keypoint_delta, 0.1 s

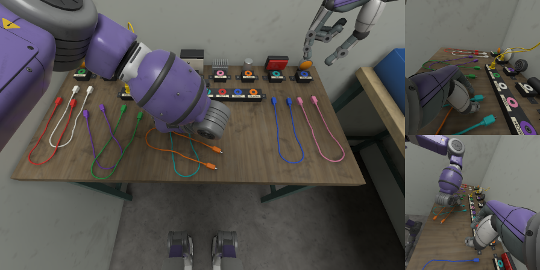R 232 218 295, -11 97 -23, -91 0 42, 14, tips 15 26 124, 15 67 125, 6 44 74, -10 41 66. L -107 449 318, -12 76 64, 98 0 18, 14, tips 15 -26 124, 15 -68 126, 6 -43 74, -10 -41 65. Base. Head 0 62. Camera 483, 0 88 47, 100 0 0

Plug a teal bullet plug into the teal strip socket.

R500500500t500499500i500500500m500500500r500500500 L491517505494496504505495506t501496499i501506498m500500500r500500500 B500500500
